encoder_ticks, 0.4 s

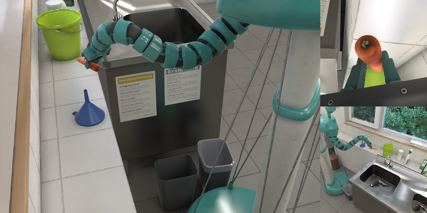R joints -8 14 -27 20 -65 -31 28, 722 76 942, 56 -14 -82, 26 96 1, 28. Torso joints 691. Camera -209 1097 1698, 40 -70 -59, -87 -49 -2
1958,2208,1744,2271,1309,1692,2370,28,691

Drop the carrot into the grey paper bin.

1896,2173,1771,2308,1241,1652,2481,0,691
